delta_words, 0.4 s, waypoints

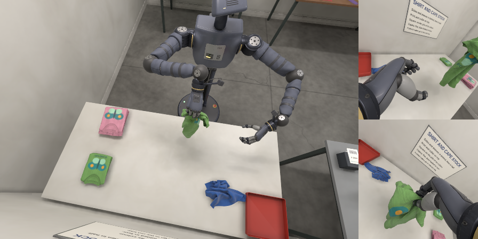R 95 785 392, -2 100 -9, -17 -9 -98, 2, tips 14 37 126, 21 54 126, 4 54 127, -13 47 122, -28 49 109. L 396 948 348, -81 53 26, 34 5 94, 67, tips 15 -6 124, 21 -88 125, 4 -88 125, -13 -89 122, -27 -89 109. Base. Camera 1298, 0 91 42, 100 -1 0

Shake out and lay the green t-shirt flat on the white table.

R right 0 close 2t502519493i500489496m500493496r500500500l500501500 L up 1 tipaway 0 open 1t500500500i500500500m500500500r500501500l500499500 B500500500
